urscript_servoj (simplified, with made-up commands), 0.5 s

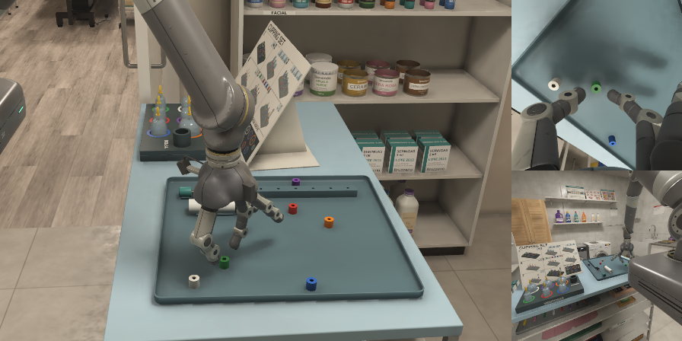R joints 9 42 -13 104 6 42 -91, 579 -171 52, 2 2 -100, 67 74 3, 35, tips 0 -31 176, 30 124 157, 0 28 178, -30 125 157. Torso joints 834. Base. Camera 546 -1118 703, 8 88 -46, 100 -7 3
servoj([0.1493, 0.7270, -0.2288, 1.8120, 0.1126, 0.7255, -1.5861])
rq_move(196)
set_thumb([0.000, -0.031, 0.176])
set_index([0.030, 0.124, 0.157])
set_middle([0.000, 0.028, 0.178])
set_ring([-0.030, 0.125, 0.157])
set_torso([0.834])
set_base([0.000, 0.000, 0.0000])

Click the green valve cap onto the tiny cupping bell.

servoj([0.1482, 0.7688, -0.2284, 1.8094, 0.1527, 0.6829, -1.5961])
rq_move(224)
set_thumb([0.000, -0.023, 0.176])
set_index([0.030, 0.124, 0.158])
set_middle([0.000, 0.017, 0.178])
set_ring([-0.030, 0.125, 0.156])
set_base([0.000, 0.000, -0.0002])
